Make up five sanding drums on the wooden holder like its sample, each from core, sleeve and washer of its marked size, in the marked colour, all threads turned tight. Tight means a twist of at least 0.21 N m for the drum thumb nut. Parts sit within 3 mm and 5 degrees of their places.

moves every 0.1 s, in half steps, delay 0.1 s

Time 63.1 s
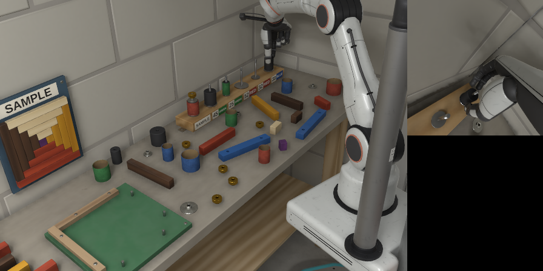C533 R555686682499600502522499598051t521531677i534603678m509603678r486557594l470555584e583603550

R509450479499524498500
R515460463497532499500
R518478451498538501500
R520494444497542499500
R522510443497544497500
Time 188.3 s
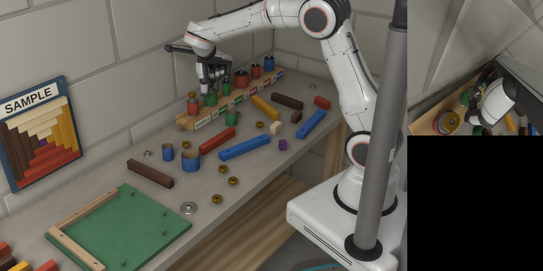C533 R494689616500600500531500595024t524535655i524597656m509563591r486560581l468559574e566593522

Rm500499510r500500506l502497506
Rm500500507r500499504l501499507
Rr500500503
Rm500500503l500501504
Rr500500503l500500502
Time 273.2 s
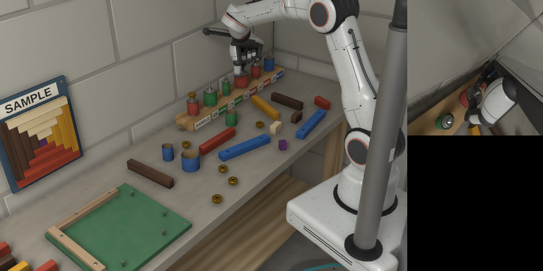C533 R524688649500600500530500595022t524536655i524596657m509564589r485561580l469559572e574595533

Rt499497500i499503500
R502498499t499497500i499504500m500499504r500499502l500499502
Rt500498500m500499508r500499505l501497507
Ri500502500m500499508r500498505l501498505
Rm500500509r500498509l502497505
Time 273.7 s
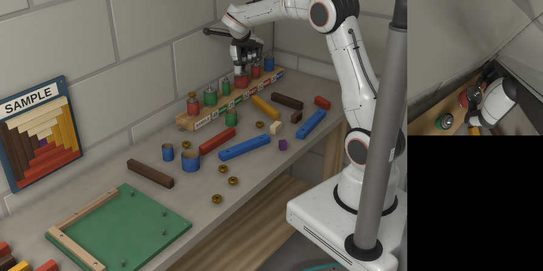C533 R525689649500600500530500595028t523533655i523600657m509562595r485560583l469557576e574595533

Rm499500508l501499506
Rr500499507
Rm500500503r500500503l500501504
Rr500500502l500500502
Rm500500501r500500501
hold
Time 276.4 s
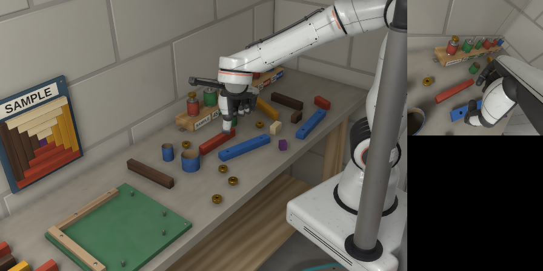C533 R507688550491599504519498598027t523533655i523600657m509562605r486558593l470555585e604583495

R479516379494494502500
R480516380494494502500
R479518379494494502500
R480520385494496502500
R481520393494496502500
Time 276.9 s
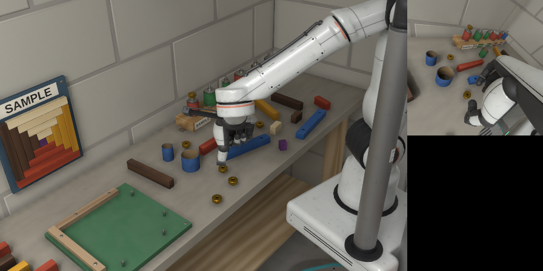C533 R501692517488599504515498599027t523533655i523600657m509562605r486558593l470555585e600583496

R483522407
R486522426
R490524446496498502500
R494524466
R499518481
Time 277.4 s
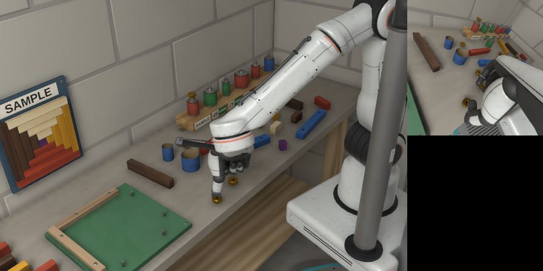C533 R496698494486599503514499599027t523533655i523600657m509562605r486558593l470555585e589584492

R500508494
hold
hold
hold
hold
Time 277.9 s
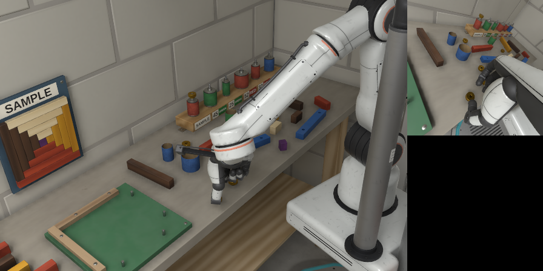C533 R496700491486599502513500599027t523533655i523600657m509562605r486558593l470555585e587584491

hold
R502500504
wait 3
R501500502t500502500i500499500
R502504504t500504499i500497499m500500499r500500499l500500499
R502508506i500498500m500499500r500499500l501500500
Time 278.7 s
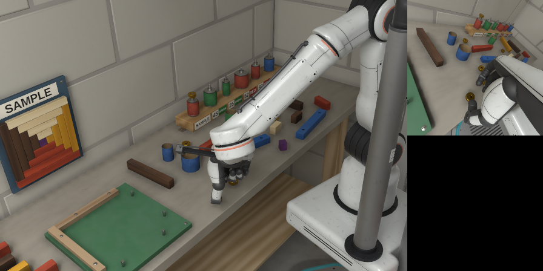C533 R496701492486599502513500599025t523534655i523599657m509562605r486558593l470555585e587584491

R502508504i500498499
R501508502t501504499i501496499m500500497r500500498l500501498
R503510501t500499500i500499500m500501500r500500501l500501500
R503510501t501502499i501497499m500500499r500500499l500500499
R501508502t500499500i500500501m500500502r500500501l500499501
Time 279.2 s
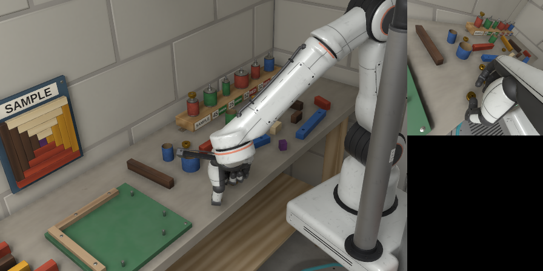C533 R496704492486599502513500599020t524538654i524596656m509562604r486557593l470556584e586584491

R501510502t500500501r500500501
R503510501
R503510501t500499501m500500501
R502508499
R502508499
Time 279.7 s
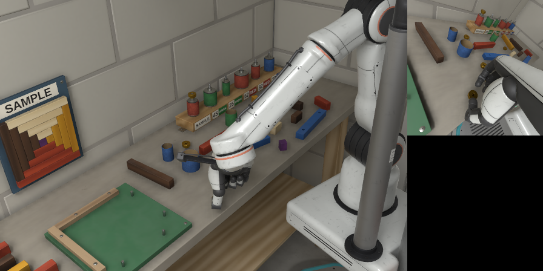C533 R496706492486599502513500599020t524538655i524596657m509562605r486557594l469555584e584584490

R501510502
R501510502
R503510501
R503510501
R501510502
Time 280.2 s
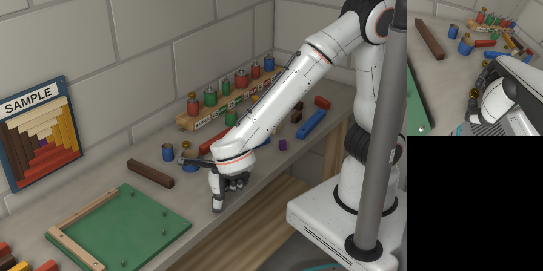C533 R496710492486599502513500599020t524537655i524596657m509562605r486557594l469555584e582585489

R501508502
R503508501
R503510501
R501498502
R501498502
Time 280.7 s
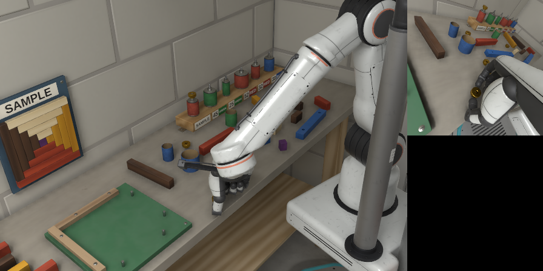C533 R496711492486599502513500599020t524537654i524596656m509562605r486557594l469555584e581585489

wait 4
Rt500502500i500499500
Rt500505500i500495500
R502500499
Ri500495500
Rt500502500i500495500
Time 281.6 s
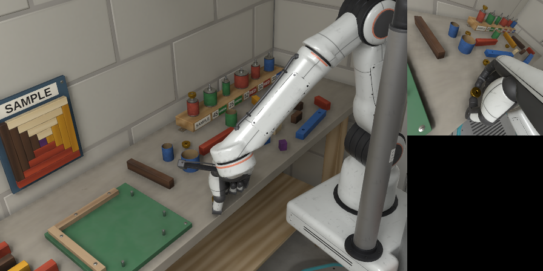C533 R496711492486599502513500599014t524542655i524592656m509562605r486557594l469555584e581585489

R501502502i500495500
Rt500502500i500495500
R501500502t500498500i500495500
Rt500500499i500499499r500500499
Rt501503498i501497498m500500497r500501497l501501498
Rt501508498i501495497m500499495r500500496l501501496
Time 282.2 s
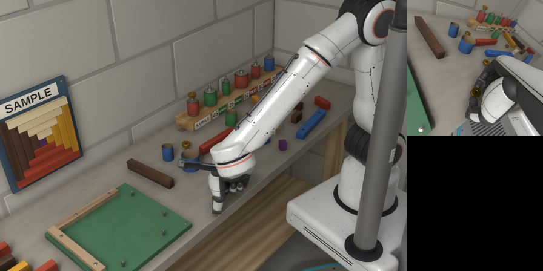C533 R496711492486599502513500599011t524541654i525587657m509561605r486557594l469555584e581585489

Rt501507498r500500496
Rt501507498i501493498m500500495r500500496l501501496
R503500501m500500495r500500496l501501497
R503502501t500505499i501494498r500501496l501501497
Rt500504499i501495498m500500496r500501496l500501497
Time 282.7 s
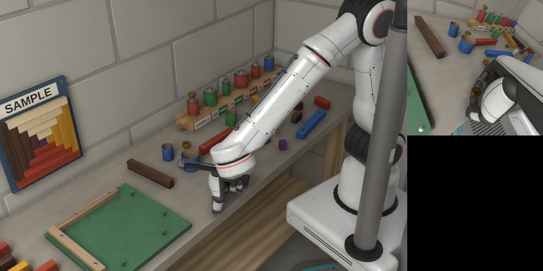C533 R496712492486599502513500599008t525544654i525586656m509561598r486557588l470557579e581585489

Rt500505499m500500496r500501496l500501497
Rt500506498i501494498m500500496r500501496l500501497
Ri501493497m500501496r500501496l500501497
Rr499501497
Rm500502498r499502498l500501498
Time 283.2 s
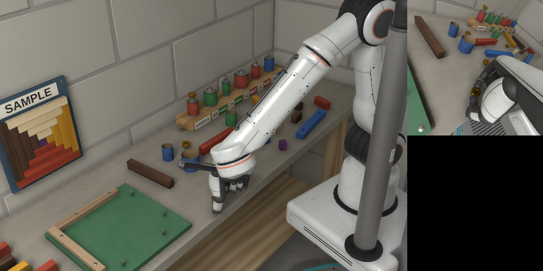C533 R496712492486599502513500599008t525544654i525586656m509561592r486559582l469559574e581585489

R501498502m500502499
R501494502
R501488502
R502482506t501505498i501495498r500501499
R503478512t500503499i500497499
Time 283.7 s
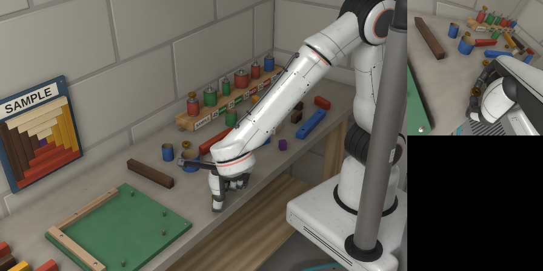C533 R496710492486599502513500599010t524544654i525586656m509564589r486560580l469560572e582585489

R501478523m500500501r500501501l501499501
R501480539t500503499i500497499m500500502r500500502l501499502
R502480556
R502478571m500499502r500499501
R502474588500502500500i501496498
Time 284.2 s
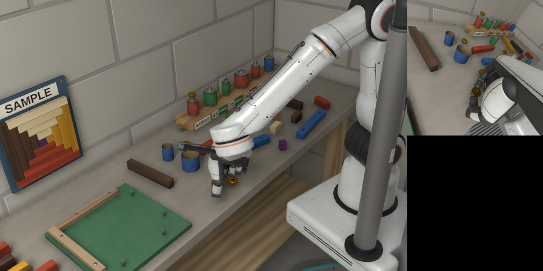C533 R496704503486599501513501599010t524544654i525587657m509564591r486560581l469559574e587584492

R501470601t501505499i501495498m500500499r500501499
R502466612503502501500i501494498m500501498l500500499
R502468614504504500500t501506498i501494497r499501498l500501499
R501468617t500507497i501493497m500500498
R502466618503504501500m500500499
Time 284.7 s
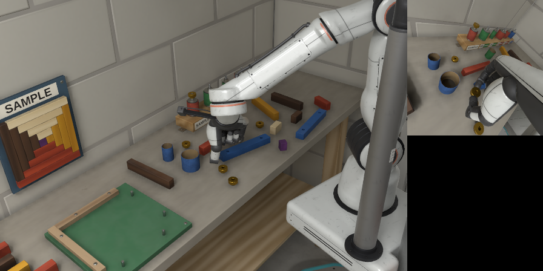C533 R496697531487599500515502599010t525544654i525586656m509564590r486561580l469559573e595583496

R504466618503504501500t500508497i501492497
R503468616504504500500
R503468616504504500500
R501468617505504502500
R501468617505504502500
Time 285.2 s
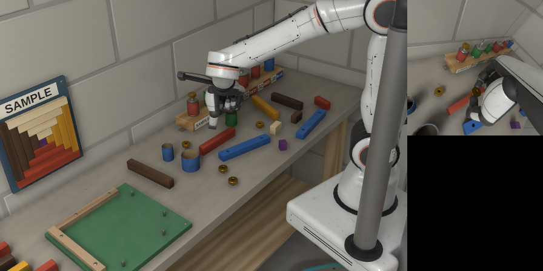C533 R497688563487599500517502598009t524544654i525586657m509564589r485561580l469560573e594583498

R502468618504504500500
R503468616504504500500
R502468614504504500500
R503472610
R502478603
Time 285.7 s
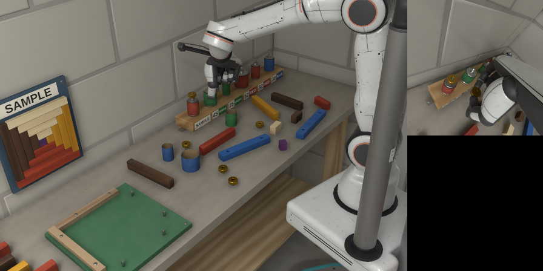C533 R497680596487599501520502598009t524544654i525586657m509564589r485561580l469560573e586584505

R501486586504504500500
R500492574
R500502552
R501510532
R502510514
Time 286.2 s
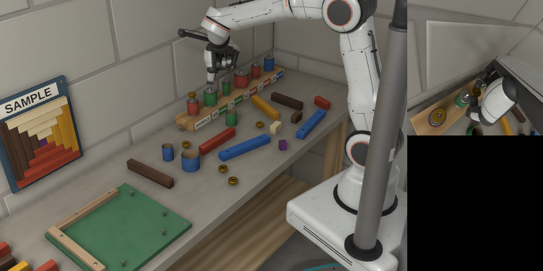C533 R497678616487599502521501598009t524544654i525586657m509564589r485561580l469560573e578587514

R500504504t501507498i501493497l501500499
R500498500t501506498
Rt501504499i501496498r500501499
Rt501503499m500500501r500500501l501499501
Rt500503499m500500502l501499502
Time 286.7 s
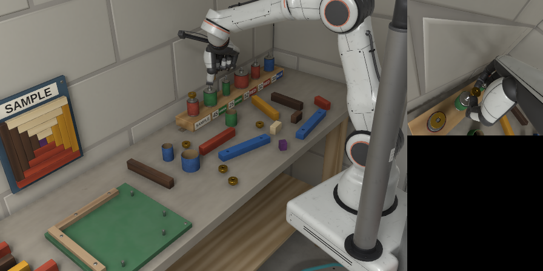C533 R497679617487599503522500598010t525544654i525586657m509564589r485561579l469559572e577588516

Rr500499502
R503496497m500499502
hold
hold
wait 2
R498500496
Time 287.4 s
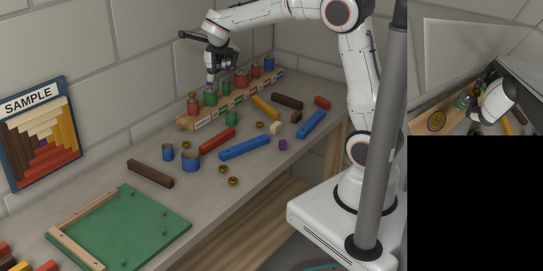C533 R497679617487599503522500598010t524543654i525586657m509563592r486560582l469558574e577588515

R494502496
R494502496
R497504497
R499506498
R502508499
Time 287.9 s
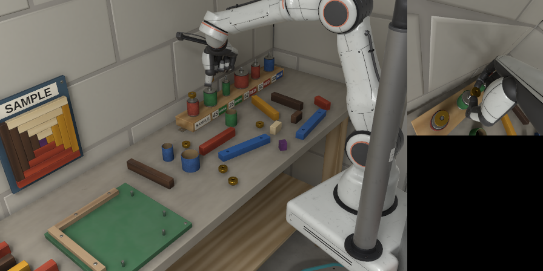C533 R495681616487599503522500598010t524543654i525586657m509563592r486560582l469558574e576588516

R502508499
R502506499
R504506498
R504508498
R503508501
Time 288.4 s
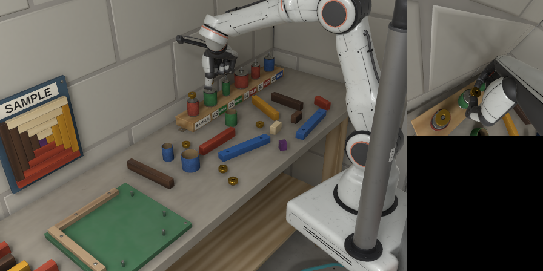C533 R495683616487599503522500598010t524543654i525586656m509563592r486560582l469558574e576588516

R503506501
R504506498
R504506498t500505499r500500501l501500501
Rr500500499l501500500
Rt500506498i500495498m500501499l500500499
Rt500507498m500501498r500501498
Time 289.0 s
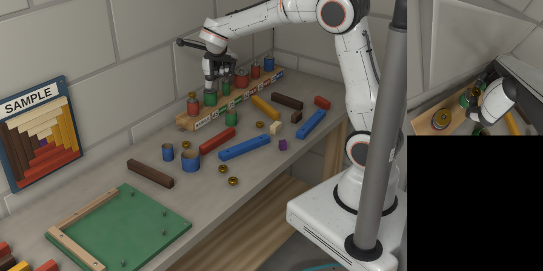C533 R495685616487599503522500598010t525543654i525586656m509563592r486560582l469558574e575588517

Rt500508498i501494498r500501498l500501499
R502498499i501493498m500500498
hold
Ri501493497
hold
R502498499
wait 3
Rt501507498i501494498
Rt500503499i500498499
Rt500499500i500501500
hold
Rt500498500i500501500
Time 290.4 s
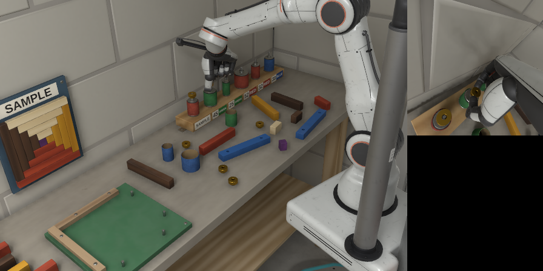C533 R495685616487599503522500598012t524542655i525587657m509564589r486561580l469559573e575589517

Rt500498500i500502500
Rt500496500i500504500
Rt500496500
Rt500499500i499504500m500499506r500499502l501498503
Rt500501500m500498510r500495505l500498504
Rt500502500m500498511r500497509l501497508
Rm500500509r500499505
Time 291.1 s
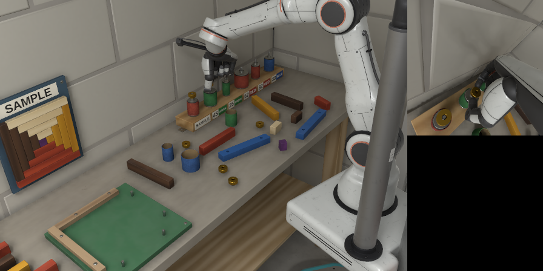C533 R495685616487599503522500598017t524539655i524593657m509562595r486559582l469558575e575589517

Rm500500506r500500503l501500504
Rr500500503l501500502
Rm500500502r500499504l501500503
R504498498r500500503
R522500495r500500503l500500502
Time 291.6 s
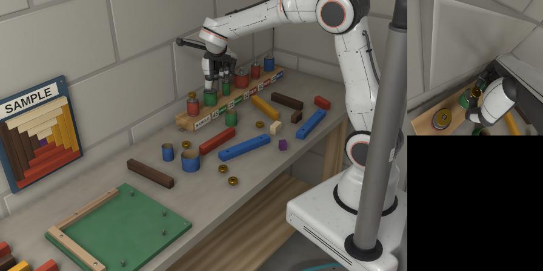C533 R495685616487599503522500598016t524540655i524593657m509561604r486557590l470556582e575589517

R541502494
R535502511
R514500533r500500501
R493500525498500501500
R481498497
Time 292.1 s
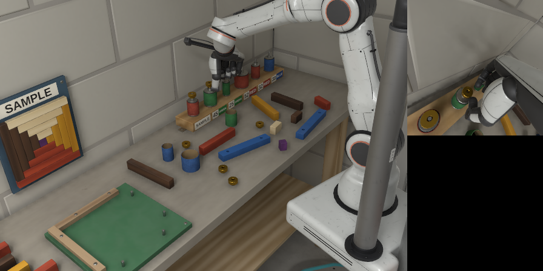C533 R501686620487599503522500598018t523539655i524593657m509561605r486557594l469556584e577588517

R470498491t503502500
R461500501t505502500
R463498515t507504500
R474498526t507508499
R479498507t504510498
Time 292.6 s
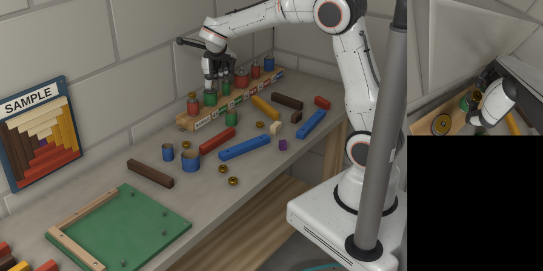C533 R493686619486599502521500598023t523533656i524593657m509561605r486557594l469556584e573590519

R478500473t501509497
R485496448
R500496444t498499500
R515498470t497497501
R524500501
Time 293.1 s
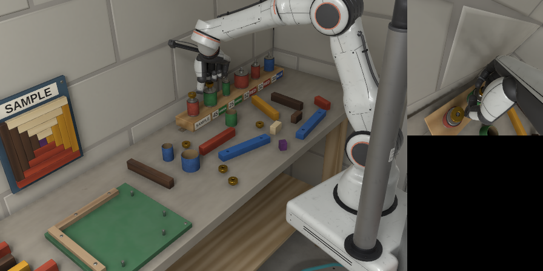C533 R489685612486599503522500598012t527544654i524594657m509561605r486557594l469556584e573589517

R537502506t499498500i500497499
R545500494
R542500480i500494498
R525502472i501492497
R522500495i501492497
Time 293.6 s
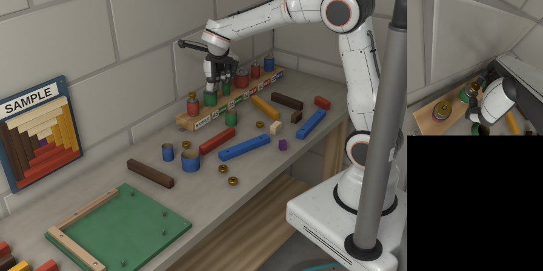C533 R497685612486599502521501598018t524541654i523598658m509562605r486557594l469556584e578587514

R524500527i501493497
R518500549i500498499
R504498555i500502501
R489498531
R480498500
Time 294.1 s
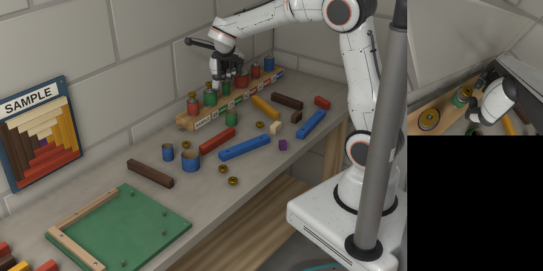C533 R501686619486599502521501598014t524540654i525591655m509561605r486557594l469556584e578588516

R471498493
R461498501
R463498515t506504500
R474500526t507507499
R481500506t505510498
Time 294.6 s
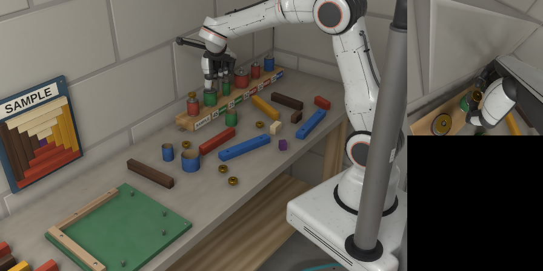C533 R493686619486599502521500598022t523534656i525592656m509562605r486557594l469556584e573590519

R479498472t502509498
R485496450t500504499
R500496444t498499500
R515498468t497497500
R525500498
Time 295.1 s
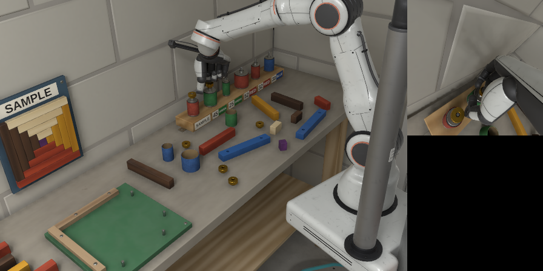C533 R489686613486599503522500598012t527544654i525592656m509562605r486557594l469556584e573589517

R537502506t499498500
R546500496i499498500
R542500480i499495499
R527500471i500493498
R524500494i500492498
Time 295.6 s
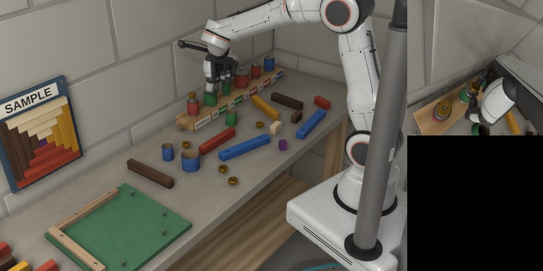C533 R497686612486599502521501598018t524540654i524598658m509562605r486557594l469556584e578587514

R525500529i501493497
R517500551i500497499
R504498555i500501500
R491498530i500502501
R480498498
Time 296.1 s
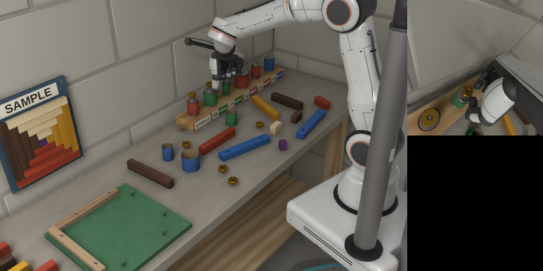C533 R501686619486599502521501598015t524540654i525591656m509561605r486557594l469556584e578588516

R468498492
R461498501
R470498506t506504500
Rt506507499
Rt504508499
